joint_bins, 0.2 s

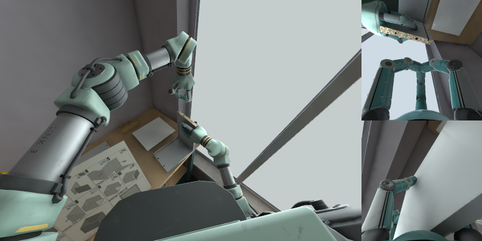R joints 2 6 -2 111 -138 43 34, 557 -114 987, 86 51 -7, -51 86 -3, 7, tips 0 -19 146, 3 7 142, -5 6 144. L joints 99 -9 -88 52 -124 107 104, 588 -118 1142, 15 -6 -99, 23 97 -3, 0, tips 0 5 129, 7 -4 129, -5 -5 129. Torso joints 462. Base. Head -10 46. Camera 104 -15 1499, 68 -12 -72, -17 -98 0

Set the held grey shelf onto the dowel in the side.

128 128 128 128 128 128 128 0 128 102 147 151 144 156 103 144 158 128 128 128 128 128 128 128 0 128 134 133 136 123 136 120 123 136 128 128 128 128 128 128
